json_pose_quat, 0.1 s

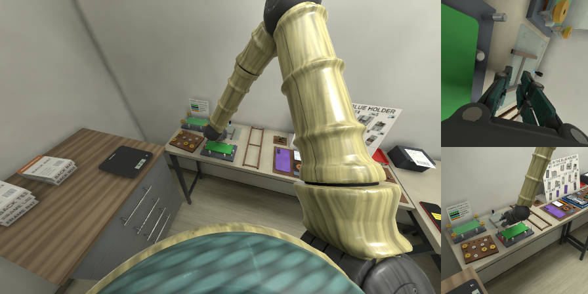R 786 -267 50, 59 -43 -68, 55 -40 73, 20. Base. Head -19 46. Camera 128 -27 664, 66 -23 -72, -33 -95 0
{"arm": {"position": [0.786, -0.267, 0.050], "rotation": [0.355, 0.816, 0.419, 0.182], "gripper": 0.020}, "base": [0.000, 0.000, 0.000], "head": [-0.331, 0.802]}

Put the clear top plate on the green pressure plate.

{"arm": {"position": [0.785, -0.267, 0.041], "rotation": [0.357, 0.813, 0.421, 0.187]}, "head": [-0.329, 0.802]}
